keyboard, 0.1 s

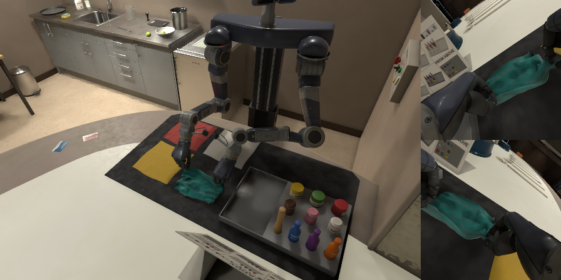R -152 941 849, 10 99 -8, -50 -2 -87, 0, tips 17 39 124, 19 53 124, 7 45 63, -11 43 56, -22 42 51. L -1 941 759, -11 99 5, 52 2 85, 0, tips 17 -41 123, 18 -54 124, 6 -45 63, -10 -43 56, -22 -42 51. Base. Camera 989, -3 67 74, 100 4 0

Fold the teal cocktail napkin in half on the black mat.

R> d3 f5 w4 L> d3 f5 w5
